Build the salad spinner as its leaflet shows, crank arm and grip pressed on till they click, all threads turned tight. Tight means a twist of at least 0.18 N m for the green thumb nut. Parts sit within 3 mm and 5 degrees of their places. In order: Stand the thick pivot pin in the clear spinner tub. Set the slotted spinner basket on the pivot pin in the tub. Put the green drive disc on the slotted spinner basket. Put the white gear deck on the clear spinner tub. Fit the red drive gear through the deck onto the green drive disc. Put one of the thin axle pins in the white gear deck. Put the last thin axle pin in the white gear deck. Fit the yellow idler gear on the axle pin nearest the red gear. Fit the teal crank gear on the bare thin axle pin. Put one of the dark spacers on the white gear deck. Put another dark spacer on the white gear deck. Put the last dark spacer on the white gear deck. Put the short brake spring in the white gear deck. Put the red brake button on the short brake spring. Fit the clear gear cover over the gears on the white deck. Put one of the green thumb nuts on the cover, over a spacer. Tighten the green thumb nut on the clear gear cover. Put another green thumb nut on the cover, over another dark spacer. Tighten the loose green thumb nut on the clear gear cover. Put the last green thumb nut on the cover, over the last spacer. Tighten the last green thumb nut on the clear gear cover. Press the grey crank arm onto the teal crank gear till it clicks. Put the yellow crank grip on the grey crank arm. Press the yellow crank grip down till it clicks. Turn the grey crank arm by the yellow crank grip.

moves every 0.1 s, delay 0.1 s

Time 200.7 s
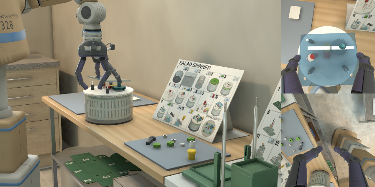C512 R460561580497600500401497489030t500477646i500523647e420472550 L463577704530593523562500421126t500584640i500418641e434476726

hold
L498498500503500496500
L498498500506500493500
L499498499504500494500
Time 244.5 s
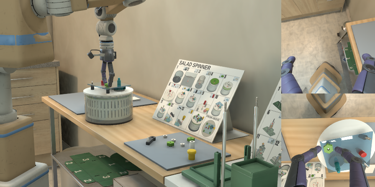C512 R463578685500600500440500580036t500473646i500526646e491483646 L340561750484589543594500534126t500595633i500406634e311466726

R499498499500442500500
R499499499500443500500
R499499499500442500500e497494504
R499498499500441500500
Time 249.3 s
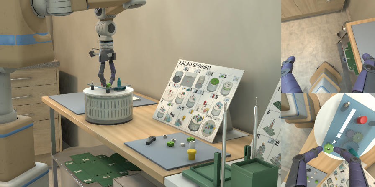C512 R463578685501600500547499588033t500474645i500525646e491486646 L340561750484589543594500534126t500595633i500406634e311466726

R499498499500456500500
R499498499500445500500e498493502
R499498499500443500500
R499499499500441499500
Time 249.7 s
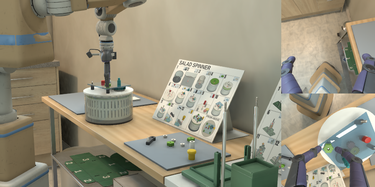C512 R463578685500600501478499597036t500474646i500526646e491484646 L340561750484589543594500534126t500595633i500406634e311466726

R499499499500442499500
R499499499500443500500e497493503
R499498499500442500500
R499498499500443500500
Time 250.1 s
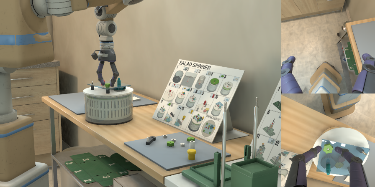C512 R463578685500600501412499548036t500474646i500526646e490482646 L340561750484589543594500534126t500595633i500406634e311466726

R499499499500443500500
R499498499500442499500e495492505
R499498499500442499500
R499498499500442500500
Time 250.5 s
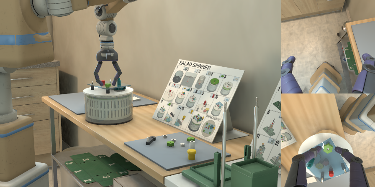C512 R463578685500600500406500467036t500474646i500526646e489479647 L340561750484589543594500534126t500595633i500406634e311466726

R499499499500442500500
R499499499500442500500e499501502
R499499499500442500500
R499499499500442500500
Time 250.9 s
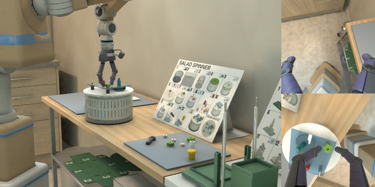C512 R463578685499600499461499408036t500474646i500526646e489478648 L340561750484589543594500534126t500595633i500406634e311466726

R499498499501442500500e498500502
R499498499501443500500
R500498499500446499500
R499498499500466499500e499503503
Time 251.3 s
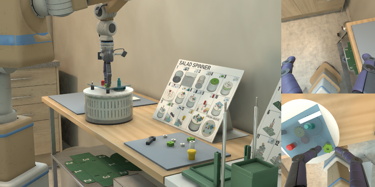C512 R463578685500600499541499409036t500474646i500526646e488477648 L340561750484589543594500534126t500595633i500406634e311466726

R499499499500486500500
hold
hold
R499498499
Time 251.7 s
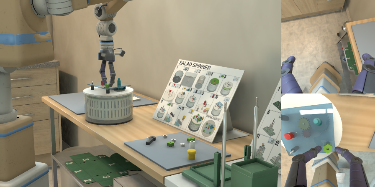C512 R463578685500600499552499414036t500474646i500526646e489478648 L340561750484589543594500534126t500595633i500406634e311465726

hold
Rt500505500i500496501
R498500499500499500500
R498501499t500506500i500496500
R499501499500501500500t500506500i500494500
R499499499500514500500t500505500i500494500
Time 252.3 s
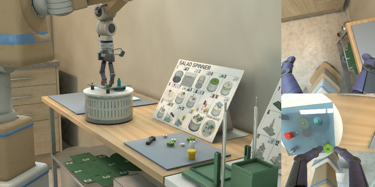C512 R463579685500600499552499415026t500479646i500523647e489479648 L340561750484589543594500534126t500595633i500406634e311465726

R499499499500536500500t500501500
R500499499500552500500t500502499i500498499
R500499499500558500500t500508497i500490496e502506499
R499499499500558500500t500514495i500482493
